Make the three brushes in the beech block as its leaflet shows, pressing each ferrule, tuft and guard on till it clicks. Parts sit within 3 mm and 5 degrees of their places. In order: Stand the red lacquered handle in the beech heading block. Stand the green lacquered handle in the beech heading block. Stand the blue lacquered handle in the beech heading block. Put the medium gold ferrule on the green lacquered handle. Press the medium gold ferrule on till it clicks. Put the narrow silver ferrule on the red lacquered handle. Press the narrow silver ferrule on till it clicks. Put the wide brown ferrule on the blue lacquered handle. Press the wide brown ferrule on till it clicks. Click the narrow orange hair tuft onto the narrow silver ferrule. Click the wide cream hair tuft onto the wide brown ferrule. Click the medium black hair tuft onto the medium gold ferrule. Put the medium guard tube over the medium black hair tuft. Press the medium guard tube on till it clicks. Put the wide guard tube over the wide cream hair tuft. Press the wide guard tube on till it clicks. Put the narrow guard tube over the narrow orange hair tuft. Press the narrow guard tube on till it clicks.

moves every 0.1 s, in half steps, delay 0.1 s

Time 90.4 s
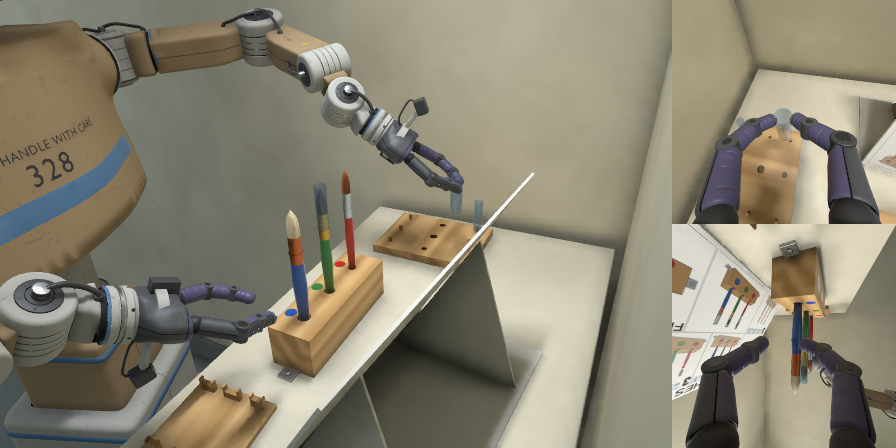C528 R468590374575541553442500582035t500474646i500526647e390541290 L543582445577558474468500405015t500515646i500484646e461528510

L423408441501522503500
L421410438501522503500
L416416433501524503500
L412422432501524503500
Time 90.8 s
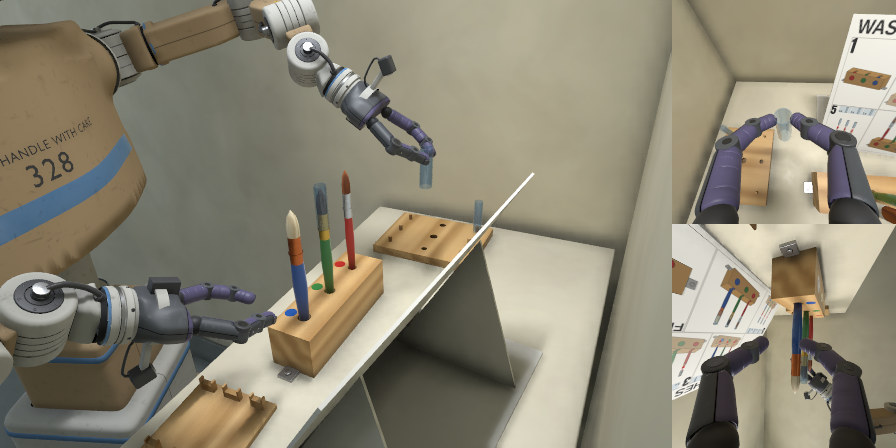C528 R468590374575541553442500582035t500474646i500526647e390541290 L528564432572559463454500411015t500515646i500484646e460516510

L411432431501524503500
L407438425501526503500
L403446423499528502500
L399456422500528500500
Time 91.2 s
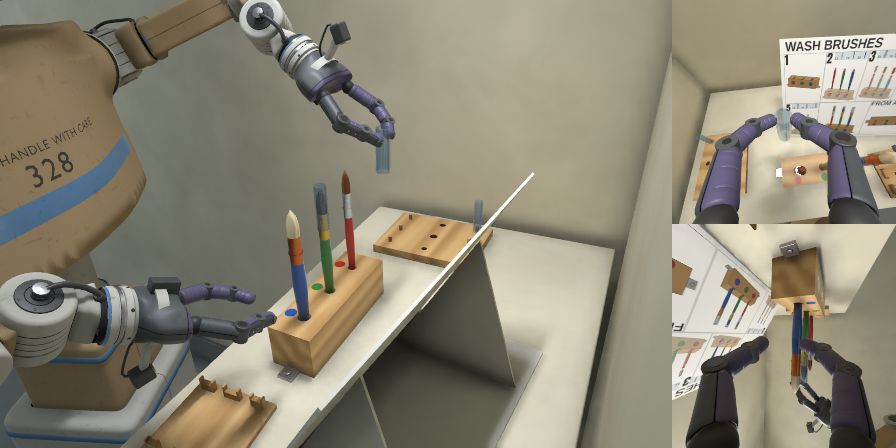C528 R468590374575541553442500582035t500474646i500526647e390541290 L507549414562560449437500422015t500515646i500484646e457504504

L398470421498528499500
L402482421498528499500
L411494429498524499500
L423502441498522499500
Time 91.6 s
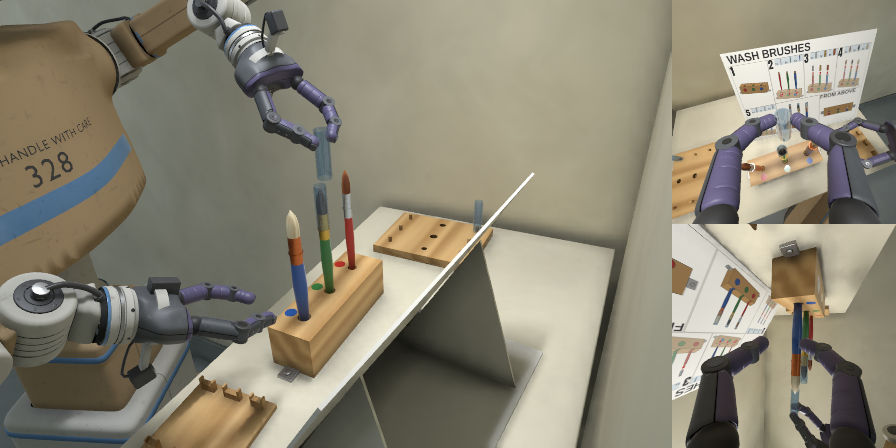C528 R468590374575541553442500582035t500474646i500526647e390541290 L487546397552559438424500435015t500515646i500484646e456501494

L447512461496516498500
L471522482496512498500
L488516497
hold
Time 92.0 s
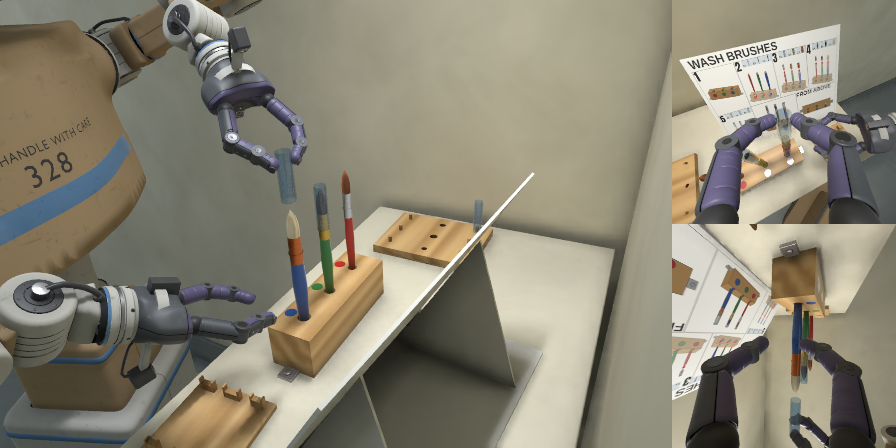C528 R468590374575541553442500582035t500474646i500526647e390541290 L480549391548557433419500442015t500515646i500484646e456503491

L497498501500502500500
hold
hold
hold
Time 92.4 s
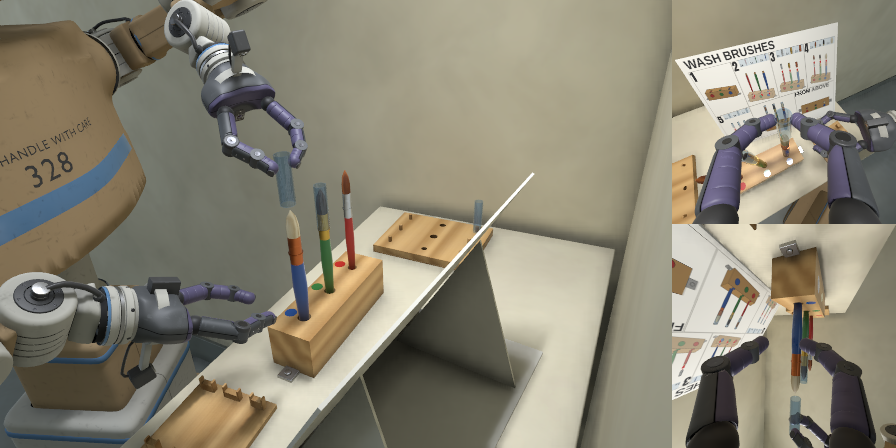C528 R468590374575541553442500582035t500474646i500526647e390541290 L480549391547557433418500443015t500515646i500484646e456504492

hold
L498496504
hold
hold
L498498504
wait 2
L498504504
L499514502
